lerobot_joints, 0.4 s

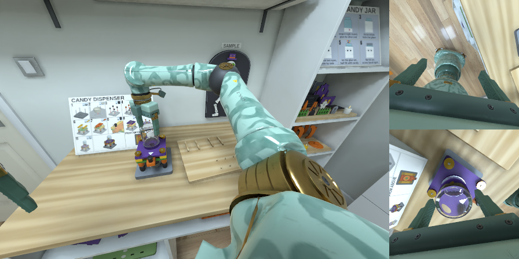R joints 133 53 -121 82 144 -107 150, 547 -382 192, -1 1 -100, -100 3 1, 84. L joints 140 15 -100 98 161 -105 111, 412 18 285, 0 0 -100, 0 -100 0, 110. Torso joints 262. Base. Head -60 32. Camera 144 -78 479, 43 -73 -53, -86 -51 0
{"right_j1.pos": 133.0, "right_j2.pos": 52.5, "right_j3.pos": -121.1, "right_j4.pos": 81.8, "right_j5.pos": 144.3, "right_j6.pos": -107.5, "right_j7.pos": 149.8, "right_grip.pos": 76, "left_j1.pos": 140.4, "left_j2.pos": 15.1, "left_j3.pos": -100.3, "left_j4.pos": 97.9, "left_j5.pos": 160.8, "left_j6.pos": -104.8, "left_j7.pos": 111.0, "left_grip.pos": 100, "t1.pos": 262.0, "forward.pos": 0.0, "left.pos": 0.0, "turn_left.pos": 0.0, "pan.pos": -59.5, "tilt.pos": 31.8}

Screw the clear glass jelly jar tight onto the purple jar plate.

{"right_j1.pos": 144.2, "right_j2.pos": 53.8, "right_j3.pos": -122.9, "right_j4.pos": 91.2, "right_j5.pos": 152.8, "right_j6.pos": -114.8, "right_j7.pos": 160.7, "right_grip.pos": 76, "left_j1.pos": 140.4, "left_j2.pos": 15.1, "left_j3.pos": -100.3, "left_j4.pos": 97.9, "left_j5.pos": 160.8, "left_j6.pos": -104.8, "left_j7.pos": 111.1, "left_grip.pos": 100, "t1.pos": 262.0, "forward.pos": 0.2, "left.pos": 0.1, "turn_left.pos": 0.0, "pan.pos": -59.5, "tilt.pos": 31.8}
